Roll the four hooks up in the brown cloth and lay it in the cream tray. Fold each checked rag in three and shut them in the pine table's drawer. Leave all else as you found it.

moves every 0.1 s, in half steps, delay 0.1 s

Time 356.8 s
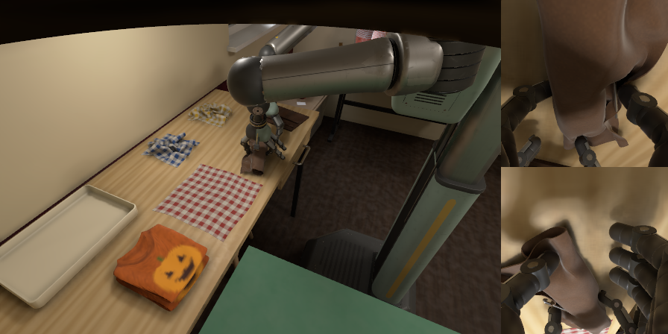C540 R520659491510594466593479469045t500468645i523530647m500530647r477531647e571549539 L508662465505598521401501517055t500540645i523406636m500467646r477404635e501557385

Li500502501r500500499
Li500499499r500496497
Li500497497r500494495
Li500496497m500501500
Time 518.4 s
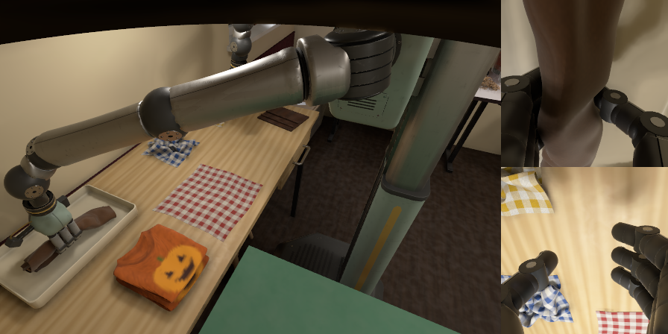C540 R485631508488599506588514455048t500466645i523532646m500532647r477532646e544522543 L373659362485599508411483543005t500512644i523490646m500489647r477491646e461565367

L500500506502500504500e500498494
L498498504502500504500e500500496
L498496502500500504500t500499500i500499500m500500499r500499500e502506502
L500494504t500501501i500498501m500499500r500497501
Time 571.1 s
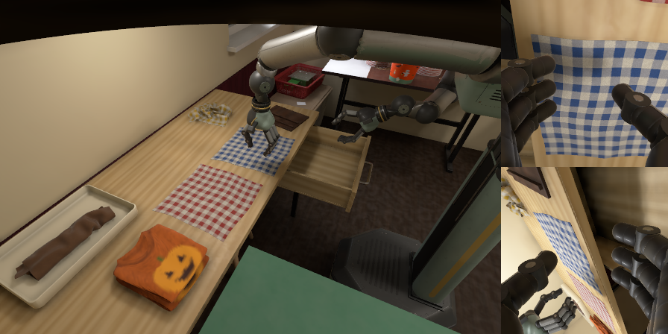C540 R583646487424559526543577453050t500466645i523533647m500533647r477533647e695622512 L508643448500600500410500543051t500535645i523466647m500466647r477466647e545536394

R405490514503502485500e353498524
R406490516505502484500e361486522
R417492512504502482500e383482508
R429492507502502483500e399476508
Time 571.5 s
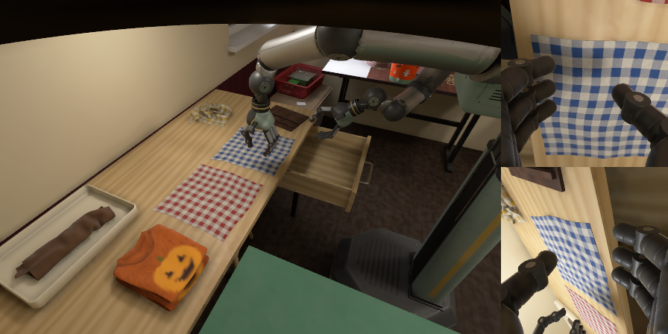C540 R563645490432567529552572454050t500466645i523533647m500533647r477533647e667620515 L508643449500600500410500543051t500535645i523466647m500466647r477466647e545536394

R438492504501500481500e427482504
R447494504495496478500e466500475
R455494505490494474500e483516445
R459496504489494472500e480520427
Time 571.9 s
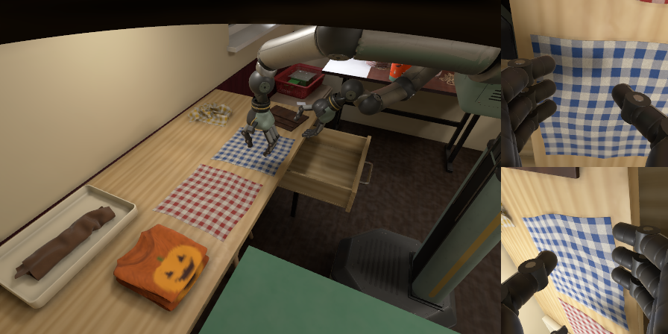C540 R551645491442577527562563453050t500466645i523533647m500533647r477533647e656618515 L508644448500600500410500543051t500535645i523466647m500466647r477466647e545536394

R462496501489494472500e467512424
R462498501489492472500
R464498501490492474500
R464496501488494475500
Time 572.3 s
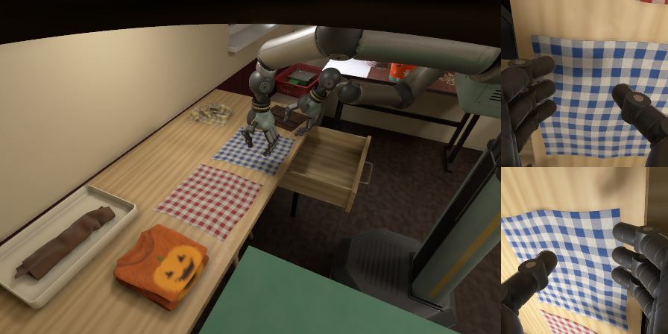C540 R542645492459590518576544452050t500466645i523533647m500533647r477533647e649620501 L508643448500600500410500543051t500535645i523466647m500466647r477466647e545536394

R467496502490494474500
R469498501490494474500e438470461
R471498502490494474500e439464465
R476498502490494474500e436456471
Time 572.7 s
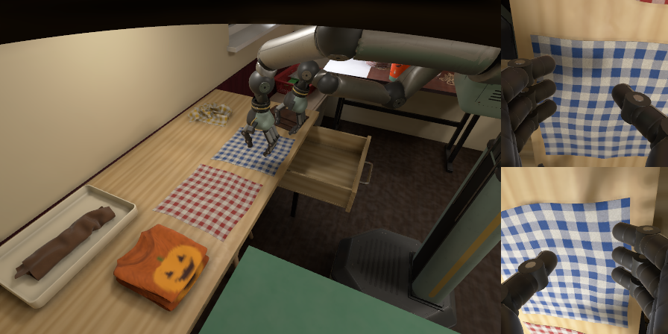C540 R534646492481598508586521453050t500466645i523533647m500533647r477533647e632612489 L508643448500600500410500543051t500535645i523466647m500466647r477466647e545536394

R476496502490494474500e434448480
R479498503490494474500
R487498501491494480500
hold
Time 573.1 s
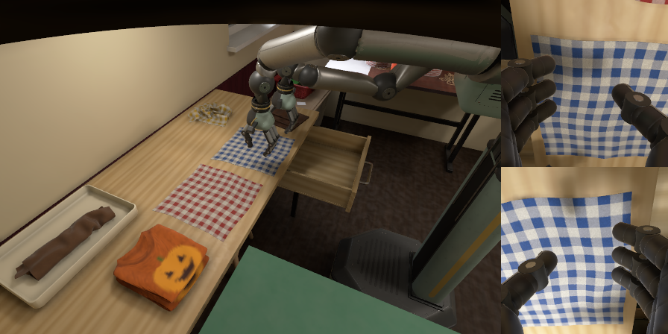C540 R530646492498600500590502456050t500466645i523533647m500533647r477533647e621604486 L508644448500600500410500543051t500535645i523466647m500466647r477466647e545536393

hold
R504496503
hold
hold
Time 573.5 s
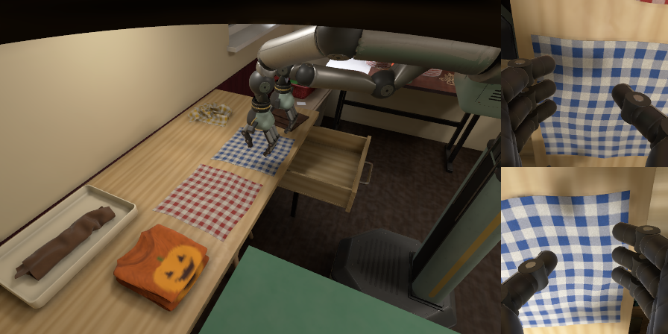C540 R530646492500600499590500457050t500466645i523533647m500533647r477533647e619601486 L508643448500600500410500543051t500535645i523466647m500466647r477466647e545536393

R504482507
R508464514
R511458517
R510462515e495494503
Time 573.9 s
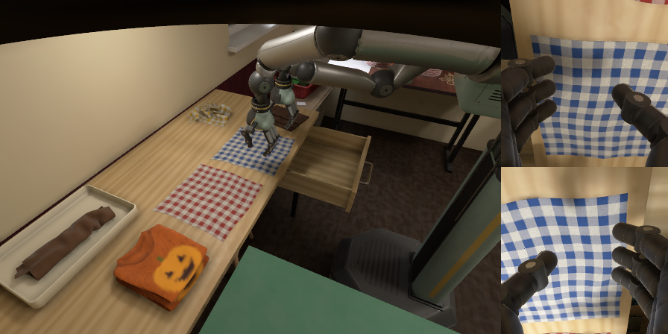C540 R531640495500600499590500457050t500466645i523533647m500533647r477533647e619601488 L508643448500600500410500543051t500535645i523466647m500466647r477466647e545536393

R508476510e494494497
hold
R503498501
hold
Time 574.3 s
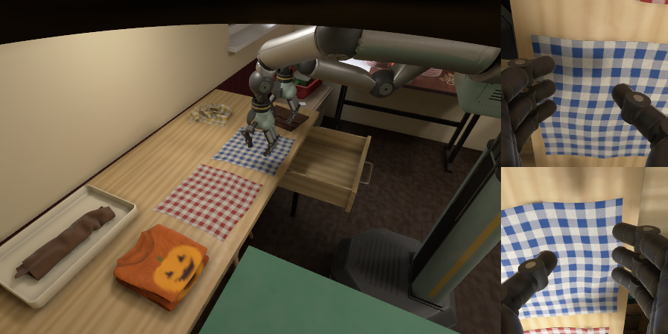C540 R531637496500600499590500457050t500466645i523533647m500533647r477533647e619601487 L508643448500600500410500543051t500535645i523466647m500466647r477466647e545536393

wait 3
R500498500503500501500
R496500500505502504500
R489500501507502508500
R485500502509502511500
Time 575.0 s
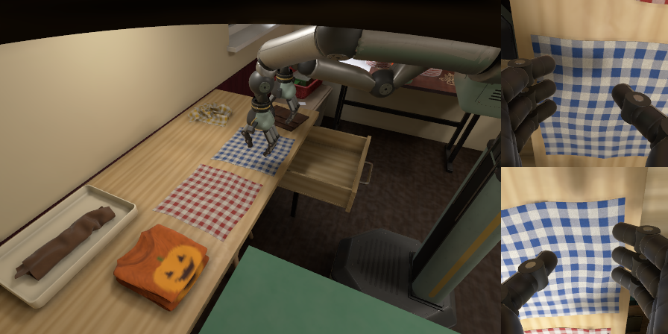C540 R530637496498600501590502456050t500466645i523533647m500533647r477533647e619601487 L508643448500600500410500543051t500535645i523466647m500466647r477466647e545536393

R478500498511500517500
R474500494513500520500
R471498489513500523500
R466500484513500527500
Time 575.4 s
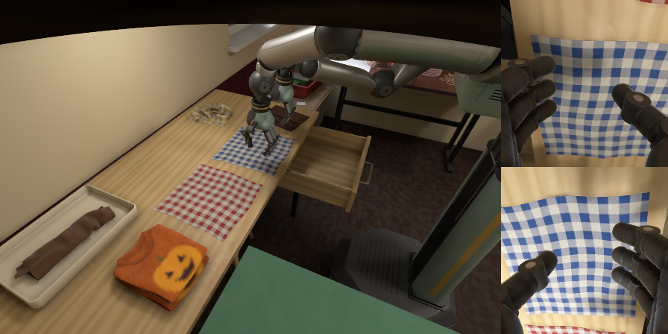C540 R525638495488599509589515457050t500466645i523533647m500533647r477533647e620602489 L508643448500600500410500543051t500535645i523466647m500466647r477466647e545536393

R463500479513498532500
R465500469510496535500
R465500462507496537500e519516517
R467500457501498538500e517514523
